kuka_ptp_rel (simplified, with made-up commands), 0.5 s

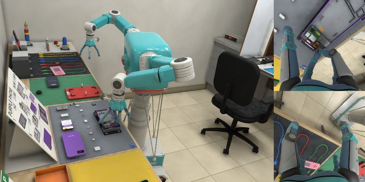R joints 88 89 -82 125 100 -79 -36, 379 -340 102, 0 0 -100, 0 100 0, 126, tips 0 -73 123, 72 0 123, 0 72 123, -72 0 123. L joints 90 128 -105 138 -88 68 -51, 236 483 55, 0 0 -100, 25 -97 0, 0, tips 0 6 122, 85 0 117, 0 -5 121, -80 0 120. Torso joints 336. Base. Camera 366 1455 740, -19 -87 -46, -98 16 11

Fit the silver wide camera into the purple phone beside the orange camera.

L: PTP_REL {A1 -1.33, A2 -0.92, A3 -1.53, A4 0.28, A5 -2.23, A6 -2.55, A7 1.42}
